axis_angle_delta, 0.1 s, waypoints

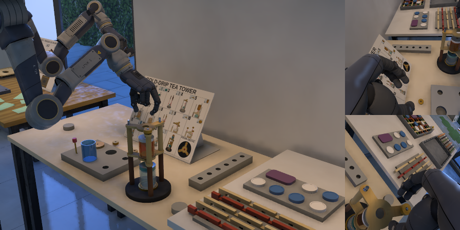R 470 -263 312, 1 -1 -100, 74 -67 1, 46, tips 15 16 124, 23 77 125, 6 77 125, -10 40 66, -22 40 59. L 463 158 396, -24 -35 -91, -82 58 0, 32, tips 15 -24 124, 24 -70 125, 6 -70 125, -10 -40 66, -21 -39 60. Base. Camera 130 -1524 772, 31 89 -35, 94 -33 -2

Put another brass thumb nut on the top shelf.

right position: 0.5 5.2 -2.1; rotation: 0.03 0.02 1.00 13.6; gripper: 4.6; thumb: 0.0 0.0 0.0; index: 0.1 -0.1 0.0; middle: 0.1 0.0 0.0; ring: 0.0 -0.1 0.0; little: 0.1 -0.1 0.1
left position: 0.0 -0.1 0.0; rotation: 0.50 -0.70 -0.51 0.3; gripper: 3.3; thumb: 0.0 0.1 0.0; index: 0.0 -0.1 0.0; middle: 0.0 0.1 0.0; ring: 0.0 0.0 -0.1; little: 0.0 0.0 0.0
base: 0.0 0.0 0.0
